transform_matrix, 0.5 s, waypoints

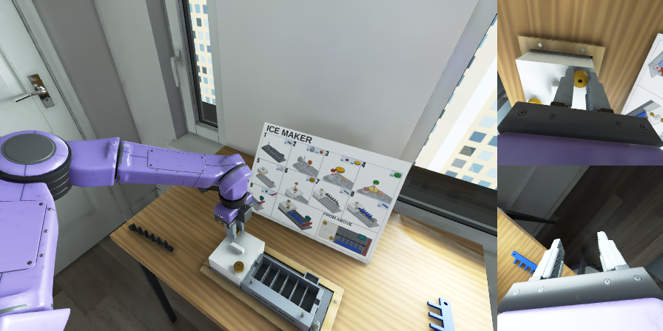R 308 -549 232, 23 -29 -93, -78 -62 0, 56. L 499 202 80, 0 0 -100, 96 -29 0, 23. Base. Camera 131 29 640, 73 27 -63, 34 -94 0
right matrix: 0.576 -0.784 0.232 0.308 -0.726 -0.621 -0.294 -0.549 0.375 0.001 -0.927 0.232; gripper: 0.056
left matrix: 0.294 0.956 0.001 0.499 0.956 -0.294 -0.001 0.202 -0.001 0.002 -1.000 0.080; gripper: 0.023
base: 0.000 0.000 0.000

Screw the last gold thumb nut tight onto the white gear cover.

right matrix: 0.576 -0.784 0.232 0.308 -0.726 -0.621 -0.295 -0.549 0.375 0.001 -0.927 0.232
left matrix: 1.000 -0.030 0.008 0.499 -0.030 -1.000 -0.001 0.202 0.008 0.000 -1.000 0.080; gripper: 0.000
